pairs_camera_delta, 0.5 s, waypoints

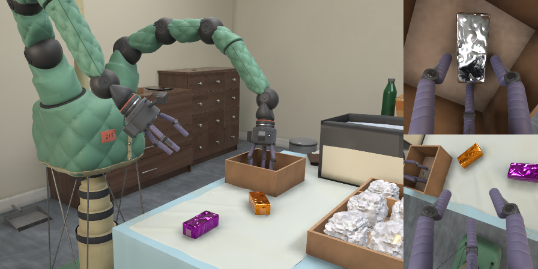R -68 26 1022, 75 64 16, 2 22 -98, 64. L 199 123 1274, -10 99 -7, -97 -11 -23, 64. Camera 440, 0 -97 -23

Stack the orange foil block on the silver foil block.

R: position x=+1 y=+1 z=+0 rotation rx=+0.3 ry=+0.2 rz=-0.1 | L: position x=-1 y=-54 z=-15
